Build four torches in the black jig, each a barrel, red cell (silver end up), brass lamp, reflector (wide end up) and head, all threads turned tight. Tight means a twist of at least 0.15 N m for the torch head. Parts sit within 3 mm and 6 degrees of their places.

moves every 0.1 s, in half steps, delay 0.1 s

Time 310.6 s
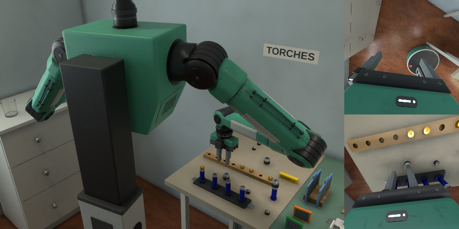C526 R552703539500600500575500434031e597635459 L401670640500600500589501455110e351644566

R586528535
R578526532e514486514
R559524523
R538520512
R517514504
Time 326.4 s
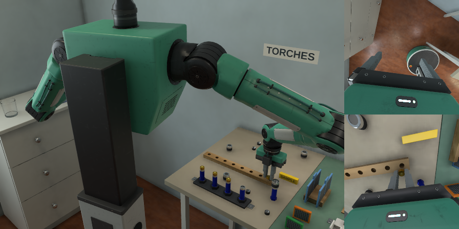C526 R589711520500600500575500434018e607611440 L401670640500600500589501455110e351644566

R423460435
R420460434
R418462434
R422466437
R427472439
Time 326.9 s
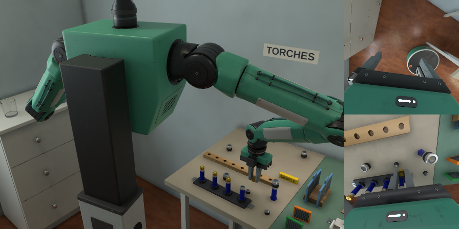C526 R569701503500600500575500434018e608601432 L401670640500600500589501455110e351644567

R441482451
R461494469
R480504484
R492508492
R498506496
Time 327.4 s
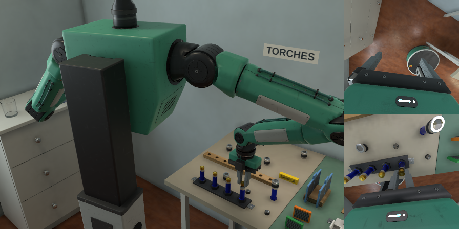C526 R560700496500600500575500434018e607600430 L401670640500600500589501455110e351644567

R499502498
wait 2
R499500498
R499502498
R499506498
R499508498
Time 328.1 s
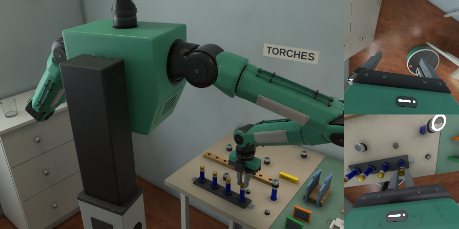C526 R560700496500600500575500434018e607601429 L401670640500600500589501455110e351644567

R499510498
hold
R499498498
hold
hold
hold
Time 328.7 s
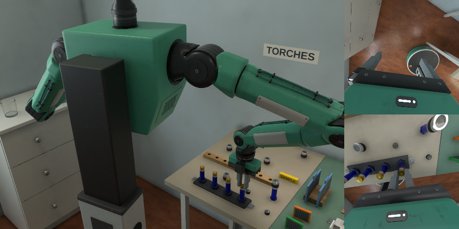C526 R560702496500600500575500434018e606601429 L401670640500600500589501455110e351644567

hold
hold
R499500498500500500514
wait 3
R498498501
R499488503
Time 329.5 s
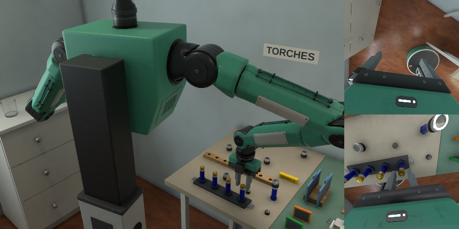C526 R560702496500600500575500434032e606601430 L401670640500600500589501455110e351644567

R502476504
R510478524
R521490554
R531502580
R539508594
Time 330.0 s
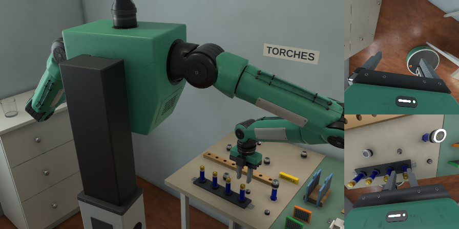C526 R564699506500600500575500434032e606606433 L401670640500600500589501455110e351644567

R542512600
R541512602502500499500
R540514600
R540514600
R541514602
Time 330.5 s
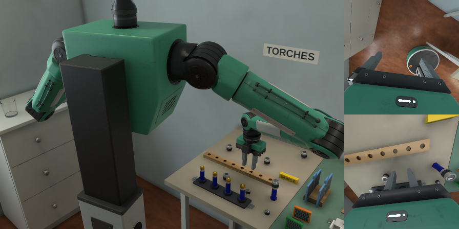C526 R575703533500600500575500434032e604622448 L401670640500600500589501455110e351644566

R541512602
R540512600e488538585
R540514600e487532588
R540514600e483530589
R540514600e482526592
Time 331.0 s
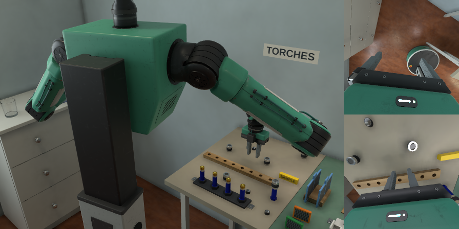C526 R585707560499600500575500434032e600633470 L401670640500600500589501455110e351644566

R540512600
R540514600
R539514599
R541516598
R539516594
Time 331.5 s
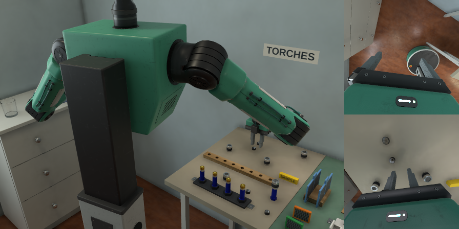C526 R596711587499600500575500434032e593636496 L401670640500600500589501455110e351644566

R536516587
R528516566
R518516542
R510512520
R504508505
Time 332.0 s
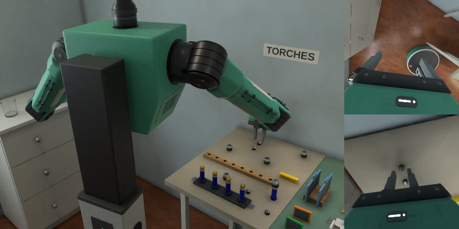C526 R602715603500600500575500434032e586634514 L401670640500600500589501455110e351644566

hold
hold
R501500497
hold
hold
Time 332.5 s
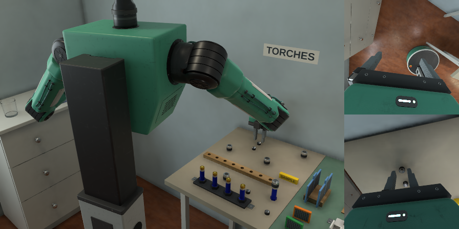C526 R602716603500600500575500434032e586635514 L401670640500600500589501455110e351644566

R499504498
R501516497
R500522496
R500520496
R501512497
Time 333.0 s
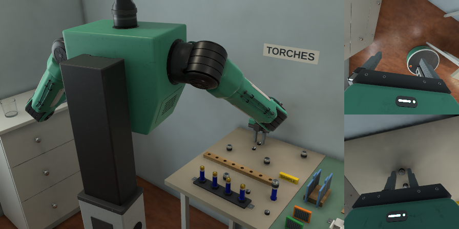C526 R602720602500600500575500434032e584636516 L401670640500600500589501455110e351644566

hold
R499498498
R499496498500500500483
hold
hold
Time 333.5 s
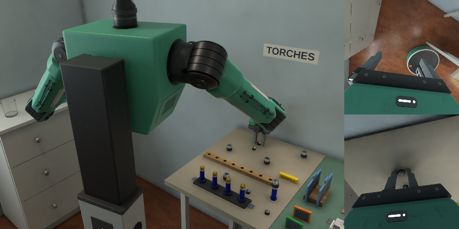C526 R602721602500600500575500434020e583636516 L401670640500600500589501455110e351644566

hold
hold
R494488492
R487474484
R468466466e526502454
R444464443e532506430
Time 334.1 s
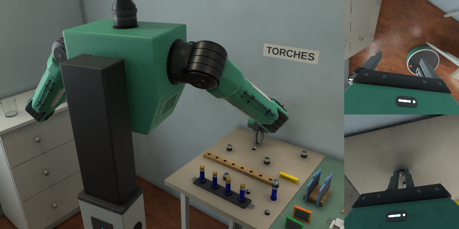C526 R599717599500600500575500434018e587636510 L401670640500600500589500455110e351644566

R426466427
R419470421
R419474421
R419476421
R419476421
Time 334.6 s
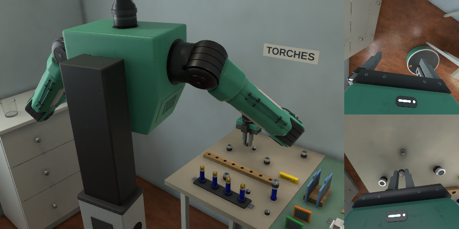C526 R579709580500600501575500434018e592639489 L401670640500600500589500455110e351644566

R419478419e508502442
R419478419
R419478419
R417478420
R417478420
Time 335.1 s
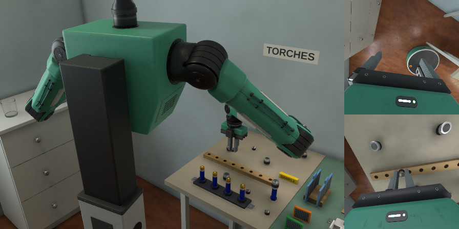C526 R558703560500600500575500434018e594640474 L401670640500600500589501455110e351644566

R419478421
R419478421
R419478421e490510470
R419478421e488510472
R423482424e483514475
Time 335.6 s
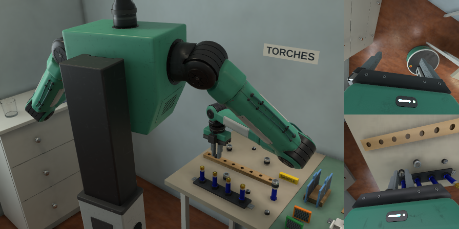C526 R536697539500600500575500434018e591642464 L401670640500600500589500455110e351644566

R427486429e479518476
R445494445
R464502465
R482508482
R492508492
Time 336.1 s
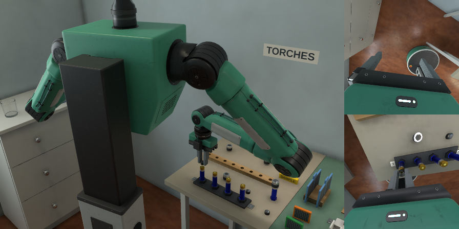C526 R524697527500600500575500434018e587646460 L401670640500600500589501455110e351644567

R501506497
hold
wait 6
R501500497
R501502497
R499506498
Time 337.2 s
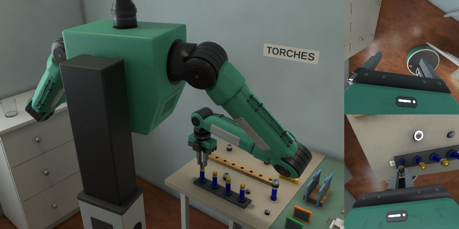C526 R524698527500600500575500434018e587646459 L401670640500600500589501455110e351644567

R499506498
R499506498
R501506497
R499506498
hold
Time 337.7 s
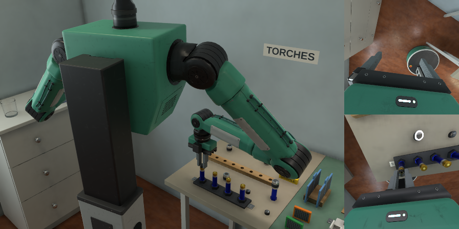C526 R524699527500600500575500434018e586646459 L401670640500600500589501455110e351644567

hold
R501502497500500500514
hold
hold
hold
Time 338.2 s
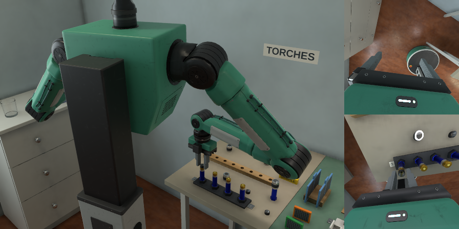C526 R524700527500600500575500434032e586646459 L401670640500600500589501455110e351644567

R499498498
R503490501
R507480506
R527482523
R551496544
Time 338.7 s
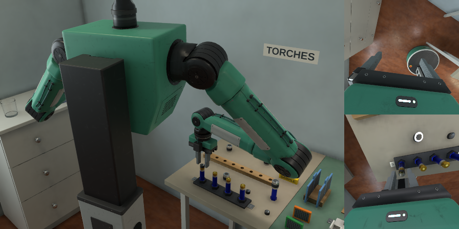C526 R525697528500600500575500434032e587646459 L401670640500600500589501455110e351644567

R571508561
R579514571
R583516574e523480534
R583518574e519482535
R585520573e514486538
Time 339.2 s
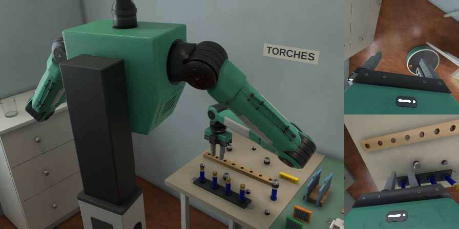C526 R546701548500600500575500434032e593641468 L401670640500600500589501455110e351644566

R582520572e510492539
R580518573e507494543
R583518574
R583520574
R583520574
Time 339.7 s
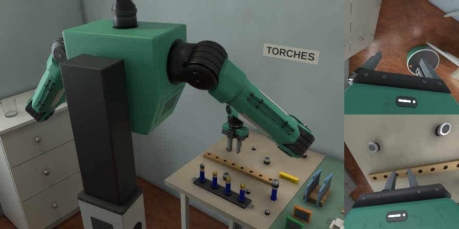C526 R566706566500600499575500434032e594639477 L401670640500600500589501455110e351644566

R580520573
R582520572
R579520569
R573520565
R555520549
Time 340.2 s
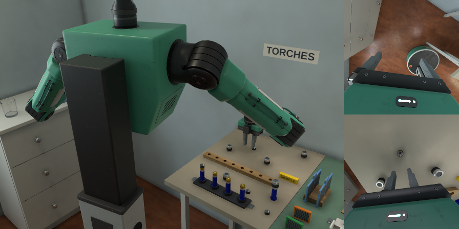C526 R589713587499600499575500434032e592638496 L401670640500600500589501455110e351644566

R535518531
R517514515
R506508504
R501504497
hold
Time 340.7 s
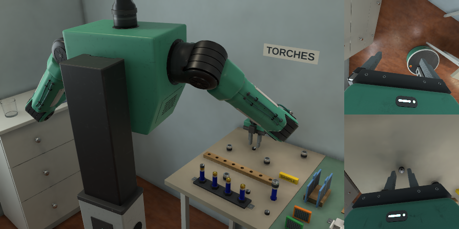C526 R594716591500600500575500434032e590638501 L401670640500600500589501455110e351644566

hold
hold
R499508498
R499518498
R499522498
R499518498
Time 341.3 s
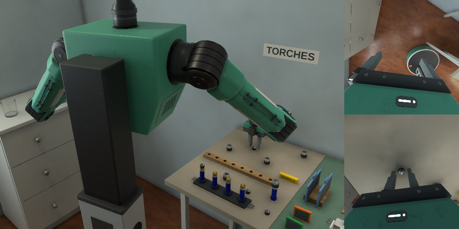C526 R593719591500600500575500434032e589639501 L401670640500600500589501455110e351644566

hold
hold
hold
R501498497500500500483
hold
